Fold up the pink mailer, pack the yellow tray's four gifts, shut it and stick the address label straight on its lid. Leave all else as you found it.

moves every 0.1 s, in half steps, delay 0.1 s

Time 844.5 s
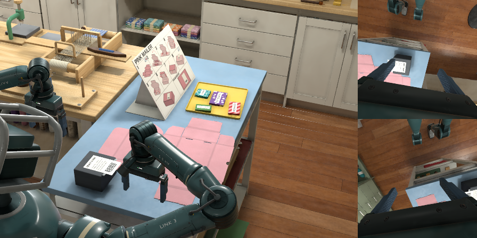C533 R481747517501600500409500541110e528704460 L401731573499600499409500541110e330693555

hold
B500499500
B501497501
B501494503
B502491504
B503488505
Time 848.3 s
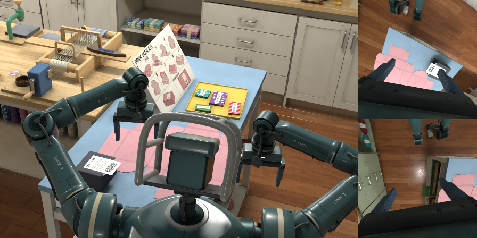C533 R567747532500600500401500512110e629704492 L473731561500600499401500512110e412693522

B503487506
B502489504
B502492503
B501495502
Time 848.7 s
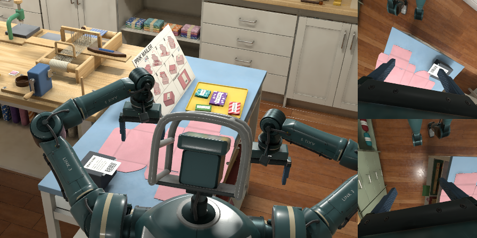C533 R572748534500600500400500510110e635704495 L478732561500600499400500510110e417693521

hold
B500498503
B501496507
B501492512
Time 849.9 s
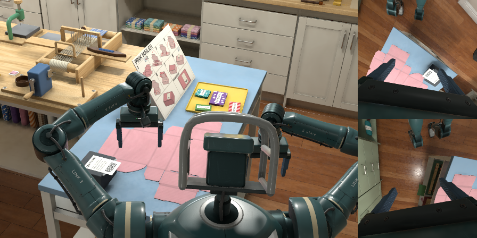C533 R573747542500600500400500494110e641704513 L475732554500600499400500494110e421693505

B503469550
B503467552
B503465555
B504464557
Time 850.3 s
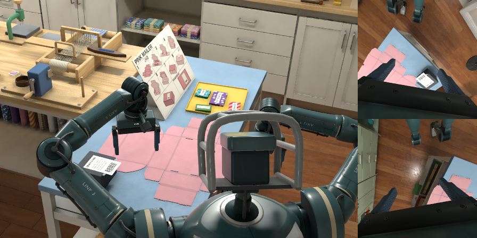C533 R571747550500600500402501479110e643704532 L473732547500600499402500479110e427693490

B504463559
B504462560
B504462562
B504461563
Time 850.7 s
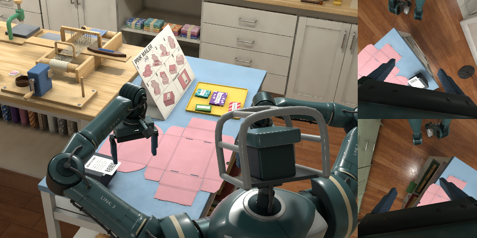C533 R568747558500600500408500462110e642704553 L472732538500600499408500462110e437694474

B504461562
B504461562
B504462561
B503463560
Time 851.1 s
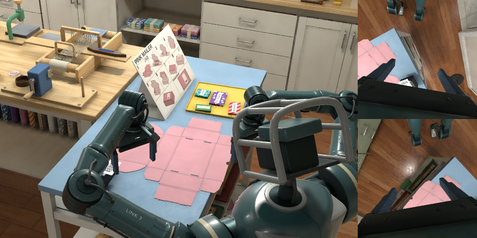C533 R563747567500600500416500445110e636704576 L473731529500600499416500445110e451693459

B503463559
B503464557
B504466555
B503468552
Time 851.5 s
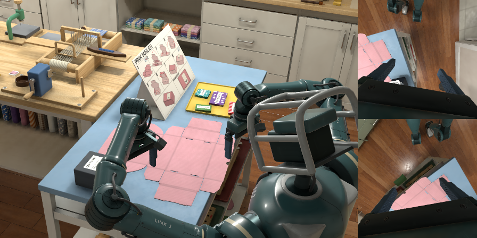C533 R557747574500600500428500431110e627704596 L475731520500600499428500431110e466694447

B503469550
B502471546
B502473542
B502476538
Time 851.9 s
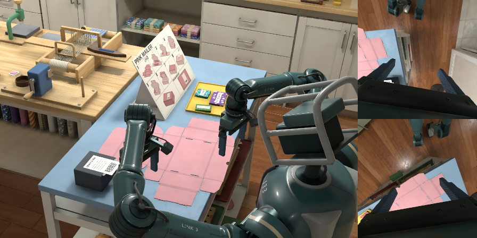C533 R551747579500600500439500421110e617704611 L478731513500600499439500421110e480693440

B502478535
B501481531
B501484526
B501487520
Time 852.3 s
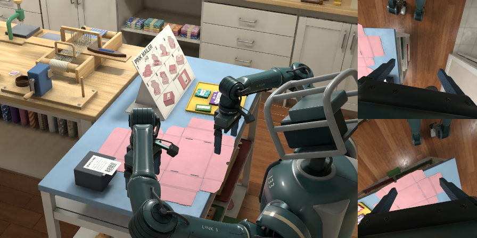C533 R546748582500600500448500415110e608704621 L481732508500600499448500415110e491693436

B501490516
B500493511
B500496506
hold
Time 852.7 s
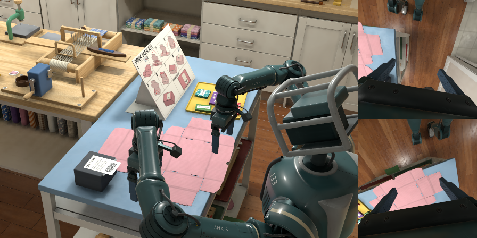C533 R544748583500600500452500412110e604704625 L482732506500600499453500412110e496693434

B500498501
B500495501
B500491502
B499488503
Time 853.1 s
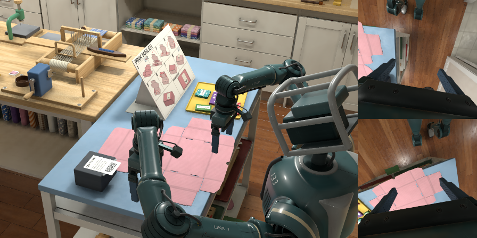C533 R544747583500600501453501412110e604704627 L482732506501600500453500412110e497693435

B499486504
B499483504
B499480504
B499478505
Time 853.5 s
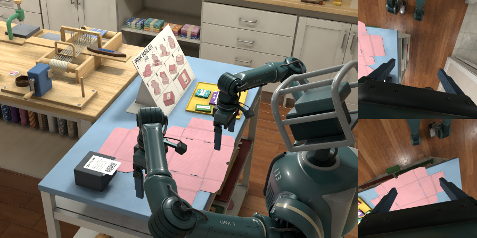C533 R546747588500600501454501411110e606704632 L486732510501600500454500411110e501693439

B499476506
B499473507
B499471507
B499469507
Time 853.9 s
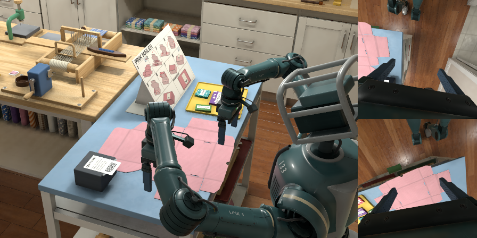C533 R550747596500600501455501410110e609704641 L491732517501600500455500410110e507693446

B499467508
B499466509
B499465509
B498463508
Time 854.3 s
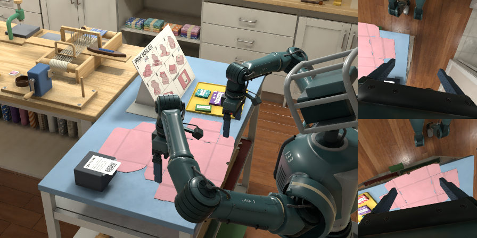C533 R555747607500600501458500409110e612704653 L498732527501600499458500409110e515693456

B498462509
B499462509
B499461510
B499461510
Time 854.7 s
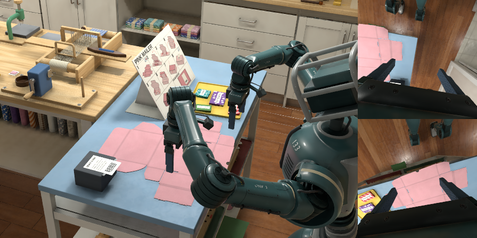C533 R560747620500600500460500408110e616704668 L505731539500600499460500408110e525693468

B498461509
B498461509
B498461509
B499461509
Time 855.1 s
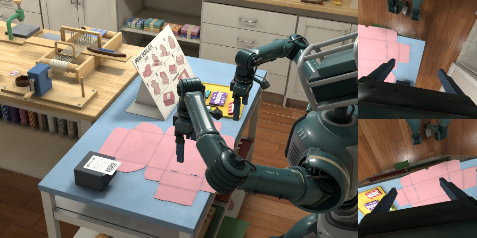C533 R565747634500600500463500407110e620704683 L513731551501600499463500407110e534693481

B499462509
B499464509
B499466509
B499467508
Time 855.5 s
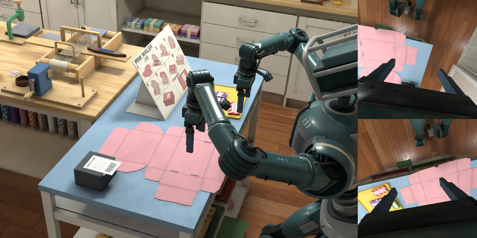C533 R570748647500600500465500406110e623704698 L520731563501600499465500406110e543693493

B498468508
B498470507
B499472507
B499474506
